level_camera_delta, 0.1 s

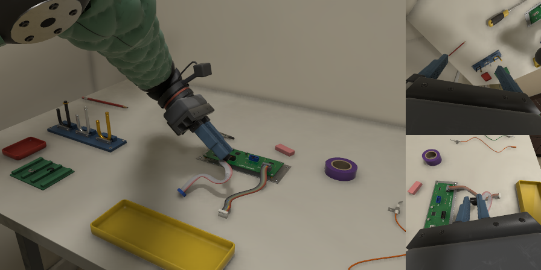R 36 356 648, 65 63 -41, -34 -24 -91, 16. L -192 121 996, 0 100 0, 17 0 -99, 110. Camera 431, 0 45 90, 100 1 0

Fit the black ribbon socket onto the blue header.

R510488506499486514484 L500500500500500500500
